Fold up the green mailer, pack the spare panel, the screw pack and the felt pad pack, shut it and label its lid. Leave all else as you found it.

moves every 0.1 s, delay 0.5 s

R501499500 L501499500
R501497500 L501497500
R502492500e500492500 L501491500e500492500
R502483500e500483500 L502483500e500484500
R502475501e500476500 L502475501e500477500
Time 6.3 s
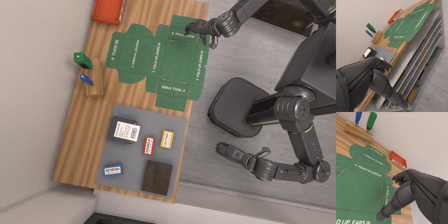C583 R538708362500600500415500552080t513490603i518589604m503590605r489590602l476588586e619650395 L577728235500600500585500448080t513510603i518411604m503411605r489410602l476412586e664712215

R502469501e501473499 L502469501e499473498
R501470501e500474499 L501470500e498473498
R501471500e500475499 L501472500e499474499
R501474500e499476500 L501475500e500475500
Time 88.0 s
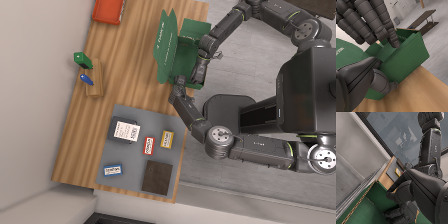C583 R542738319481597482482478404000t512533604i514542605m505536557r492534551l482534547e607697399 L526755321501600507475507403004t511470603i518453605m504453603r490453602l477453592e550672245

L500502499t502492498i500506498m499501500
L500500499t502494498i500505498
L500498499t502495499i499504499m500500501l500501500e499502498
L500497499t501496499e499502497
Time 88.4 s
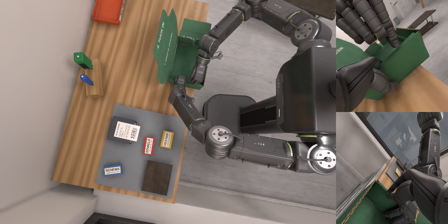C583 R542738319482597481482478404000t512533604i514542605m505536557r492534551l482534547e607697399 L526755321501600507475507403004t512470603i518453605m504453603r489453602l477453592e550672245

L501497499t501497499i499504499e499502497
hold
hold
Li500503499l501501500
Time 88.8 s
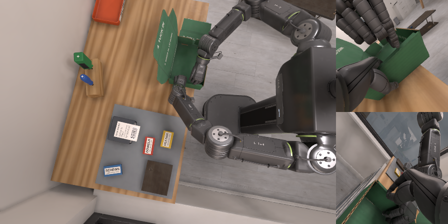C583 R542738319482597481482478404000t512533604i515542605m505536557r492534551l482534547e607697399 L526755321501600507475507403005t512471604i518453605m503452604r489453602l476453592e550672245

Li500504499
hold
R501511500
R501512500t501503499 Ll500501499
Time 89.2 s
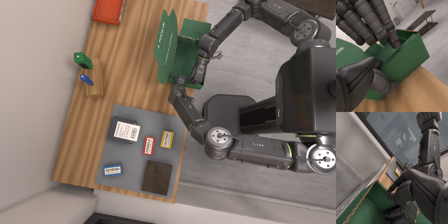C583 R542738319482597481482478404000t512533603i515542605m505536557r492534551l482534547e607697399 L526755321502600507475507403007t512472604i517453606m504452605r489453602l476453592e550673244

R501513500 L500499499
R501514500
Rt500503499
R500500499500500500500i501498499 L500500499
Rt500502499i500499500m500500501
Rt500499500i500503501m500500503r500500502l500500501
Rt500497500i499506501m500500505
Ri500507501
Rt500497500i499506500r500500502l500500501
R501494499t500493501i498508500l500500501 Lt501485495i500508497m500503499r500501500l500499500
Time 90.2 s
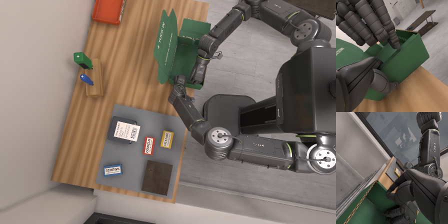C583 R542738319481596481482478404000t512533604i515542605m505536557r492534551l482534547e607697399 L526755321502600507475507403007t512472604i518453606m504452605r489453602l476454592e550673244

R501485499501500500500t500488501i498512500l500500501 Lt503472487i499515493m500507497r500503499l501500500
R501477499502500500500t501484501i499515500r500500501l500500501 Lt505463478i498521489m500509495r501504498
R501474498t500483500i499517500 Li498522488r501505498
R505479503499504499500t500482500i499518500 L501499492t505464478i498523488m501510495l500501500
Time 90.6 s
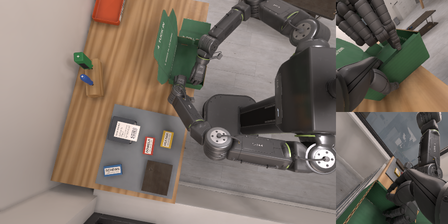C583 R542738319482596481482478404000t512531603i515547606m505536561r492534553l482534547e607697399 L526755321502600507475507403006t513472604i518453606m504452605r489453602l477454592e550672243

R511487510495509498500i500513500l501499501 L500499482t505465479
R517494517492514497500 L500499473500501500500
R520497520491516497500 L500499468l500502499
R520498522490517498500i500499499 L500500467
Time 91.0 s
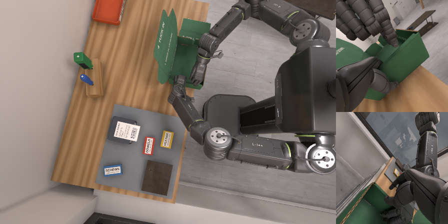C583 R541734319481597482482479404015t512520605i513559606m505536562r492534555l482534549e606696400 L526755321502600507475507403003t513469603i518453606m503453604r489453602l477453592e550672243

R520498524490517498500 L499500467
R520500528489517499500t500501500 L499500467i498525487e501502472
R520501532489516501500 L499499468500501500500e502503472
R516502530491513502500 L500500473e502503478
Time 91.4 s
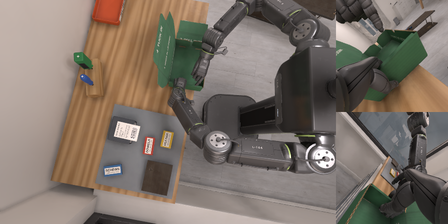C583 R544729322482596479473475407040t512503605i513576606m505536562r492534555l482533550e611691404 L526755316502600507475507403003t514469603i517453606m504453604r490454602l477454592e549671239

R510502524495509503500 L500500481e502503485
R505502517497506502500 L500500488e501501492
R504502514498504502500 L500499491
R503502511498503502500e506494502 L500499492
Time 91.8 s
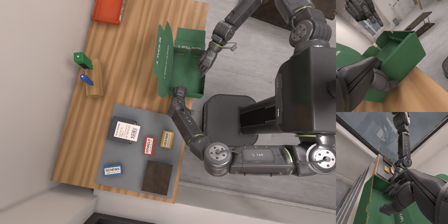C583 R551728331479593471453465419041t512502604i513575605m505536562r492534555l482533550e624679411 L525755305502600507474507404003t514469603i518453606m504454604r490455601l477455591e549670229

R505502510498503502500 L501499492t502466479
R505503510498503502500 L501500492
R505501511498503502500 L500499491
R505500514498504502500 L501500490
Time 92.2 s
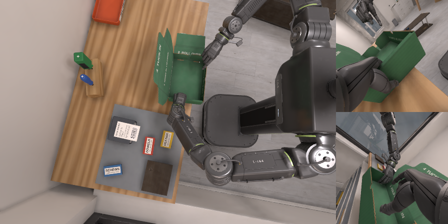C583 R555728340472590467444457429040t512503604i513575605m505536562r492534555l482533550e630666414 L525755297502600507474507404003t515468603i518452606m504454604r490455601l477455591e550671222

R508502525496506504500 L501499484500501500500
R512505538494509506500e559537482 L500499478
R515507548492511508500e569550470 L500499480
R516508548492512508500e562553462
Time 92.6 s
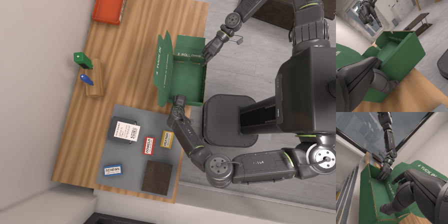C583 R556729344469589465443454432040t512503604i513575605m505536562r492534555l482533550e633665414 L525755295502600507474507404003t514468603i518452606m504454604r490455601l477455591e550670220

R512506534494508506500e539538470
Re517521483
R501501504
L500500499t502466480i497526486r500503499
